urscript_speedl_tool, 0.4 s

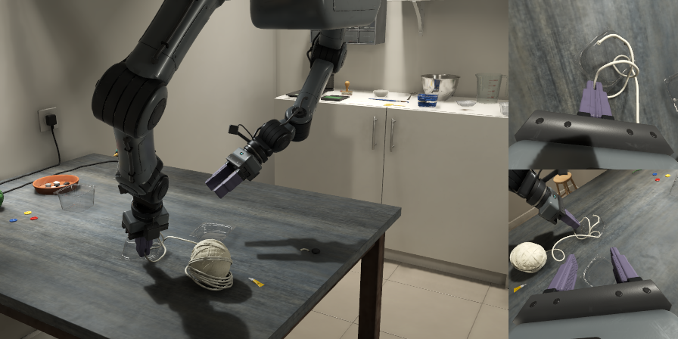R -107 452 1346, -76 57 -32, -39 0 92, 60. L -276 556 1204, -20 90 38, 84 -4 55, 3. Base. Camera 592, 0 29 96, 100 2 0

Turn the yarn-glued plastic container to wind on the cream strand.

speedl(in_tool([0.000, 0.000, 0.000, 0.00, 0.00, 0.00]), a=5) # right
rq_move(91) # right
speedl(in_tool([0.013, -0.033, 0.012, 0.08, -0.09, -0.19]), a=5) # left
rq_move(240) # left
set_base([0.000, 0.000, 0.000])
